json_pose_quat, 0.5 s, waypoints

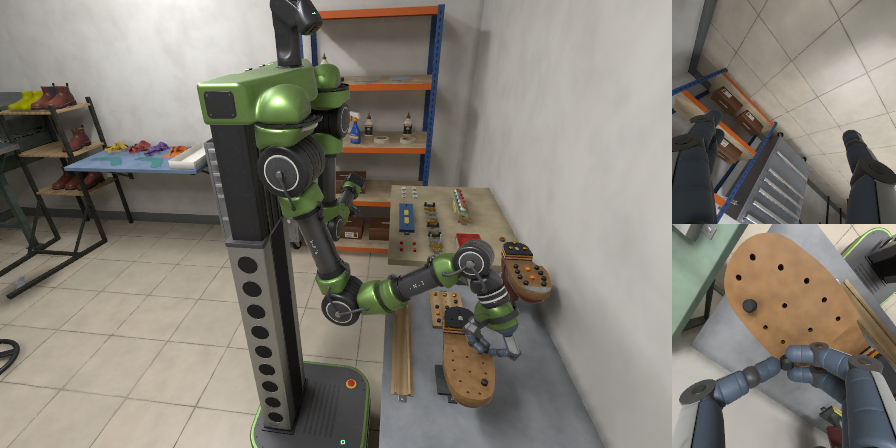R 533 -331 1039, 0 1 -100, -74 67 1, 5, tips 0 -12 129, 12 10 130, -12 10 131. L 83 564 885, -2 48 -88, -70 -63 -33, 126, tips 0 75 145, 12 -74 147, -12 -74 147. Base. Camera 306 -954 1703, -16 86 -48, 99 16 -3
{"right": {"position": [0.533, -0.331, 1.039], "rotation": [0.002, -0.406, 0.914, 0.004], "gripper": 0.005, "thumb": [0.000, -0.012, 0.129], "index": [0.012, 0.010, 0.130], "middle": [-0.012, 0.010, 0.131]}, "left": {"position": [0.083, 0.564, 0.885], "rotation": [0.226, -0.898, 0.363, 0.100], "gripper": 0.126, "thumb": [0.000, 0.075, 0.145], "index": [0.012, -0.074, 0.147], "middle": [-0.012, -0.074, 0.147]}, "base": [0.000, 0.000, 0.000]}

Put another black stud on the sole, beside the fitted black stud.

{"right": {"position": [0.525, -0.362, 1.024], "rotation": [-0.002, -0.400, 0.916, 0.001], "gripper": 0.001, "thumb": [0.000, -0.010, 0.128], "index": [0.012, 0.008, 0.129], "middle": [-0.012, 0.009, 0.130]}, "left": {"rotation": [0.226, -0.898, 0.364, 0.101]}}
